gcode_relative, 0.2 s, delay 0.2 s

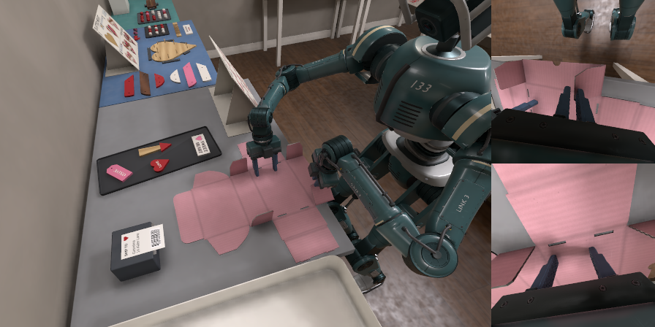R 476 -101 17, -1 21 -98, -100 -7 0, 59. L 350 38 65, -3 -33 -94, 14 93 -33, 12. Base. Camera 695 557 756, -15 -69 -71, -96 27 -5

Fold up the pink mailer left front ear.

T2 G91 G1 X-6.9 Y-13.7 Z-3.2 A6.2 B-5.2 C-11.4 S29.5
